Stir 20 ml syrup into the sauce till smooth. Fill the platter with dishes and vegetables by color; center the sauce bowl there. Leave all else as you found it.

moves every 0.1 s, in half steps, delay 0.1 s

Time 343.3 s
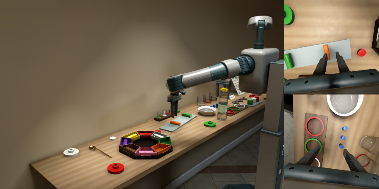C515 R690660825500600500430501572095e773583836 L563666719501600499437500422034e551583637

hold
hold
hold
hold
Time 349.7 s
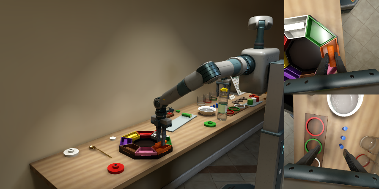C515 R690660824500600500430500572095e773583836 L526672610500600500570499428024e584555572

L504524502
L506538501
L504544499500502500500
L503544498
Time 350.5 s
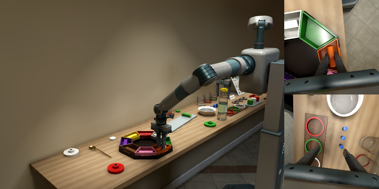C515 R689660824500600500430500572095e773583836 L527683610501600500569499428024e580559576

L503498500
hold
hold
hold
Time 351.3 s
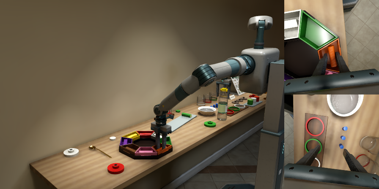C515 R690660824500600500430500572095e773583836 L527684610501600500569499428028e580559576

L503448500
L506410508
L512386523500502500511e539472466
L528396561500514500500
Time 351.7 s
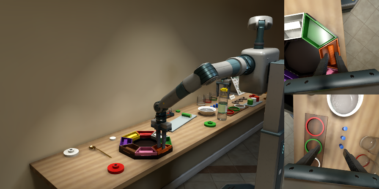C515 R689659824501600500430500572095e773583836 L527674611501600500569499427028e584554572

L546428601500528500500
L560464630500538500500
L564486645500540500500
L566498648502540499500
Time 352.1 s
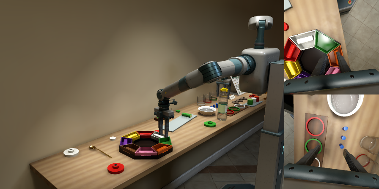C515 R690660824500600500430500572095e773583836 L534663627500600499557499418039e583555573

L569502648502540499500
L570502647502540499500
L569500648502540499500
L569500648502540499500
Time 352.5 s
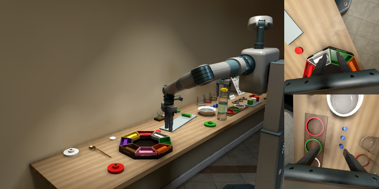C515 R690660824500600500430500572095e773583836 L545663652500600499536499407039e574562582

L567502650500540500500
L569502648500540500500e430558610
L569502648500540500500
L568500647502540499500
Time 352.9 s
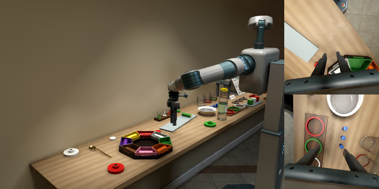C515 R690660824500600500430500572095e773583836 L556664677500600499514499401039e562572600

L568500647502540499500
L566502648502538499500
L567502650500538500500e457548660
L569502648500540500500e467544662
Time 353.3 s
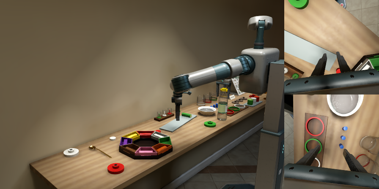C515 R690660824500600500430500572095e773583836 L567664702501600499491499400039e554581624

L569502648501540502500e478536667
L568502647503540500500e489532666
L568502647503540500500e500530667
L566500648502540499500e509524666
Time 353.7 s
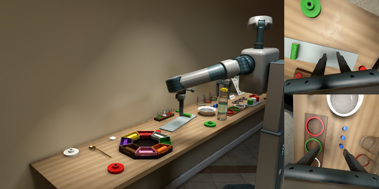C515 R690660825500600500430500572095e773583836 L578665728500600499468499405039e551587652

L566500645502540499500e520518667
L563500638500538500500
L558500627501534502500
L548502604503528500500
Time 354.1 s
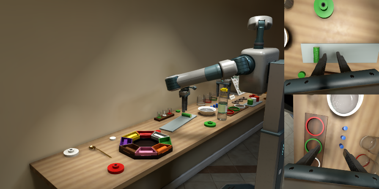C515 R690660825500600500430500572095e773583836 L589665752501600499447499415039e555589678

L537500580503520500500
L522498546503512500500
hold
L502498503
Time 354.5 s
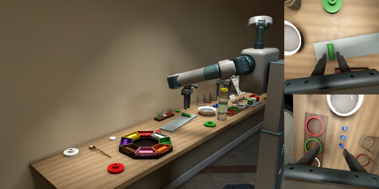C515 R690660825500600500430500572095e773583836 L595666765500600499438500422039e558590689

hold
hold
hold
hold
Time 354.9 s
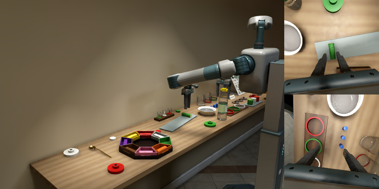C515 R690660825500600500430500572095e773583836 L595666766500600500437500422039e559590689

hold
L498500494
L497502492
hold
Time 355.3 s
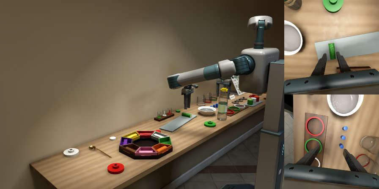C515 R690660825500600500430500572095e773583836 L595666766500600500437500422039e559590689

L499500496
hold
hold
L500518497500502500500
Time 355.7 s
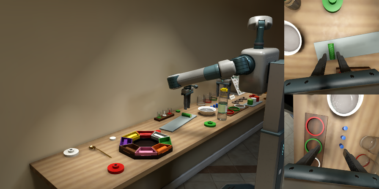C515 R690660825500600500430500572095e773583836 L595666765500600500437500422039e558590688

L500540497500504500500
L500564497500506500500
L500574497e512532503
L499572498e512530503
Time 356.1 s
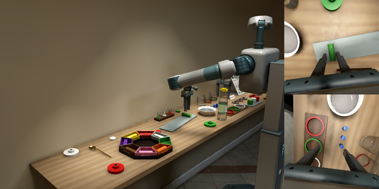C515 R690660825500600500430500572095e773583836 L595673765500600499436500423039e560595689

L500560497e512528503
L500536497
L500516497
hold
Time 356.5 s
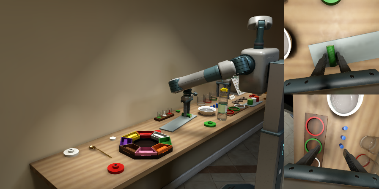C515 R690660825500600500430500572095e773583836 L595683765500600499435500424039e561598689

L500500497500500500488
hold
hold
L500500497500500500497
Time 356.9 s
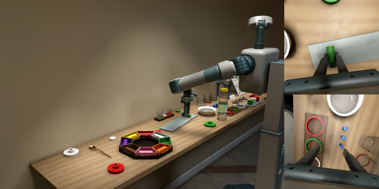C515 R690660825500600500430500572095e773583836 L595683765500600499435500424029e562598689

hold
hold
hold
hold
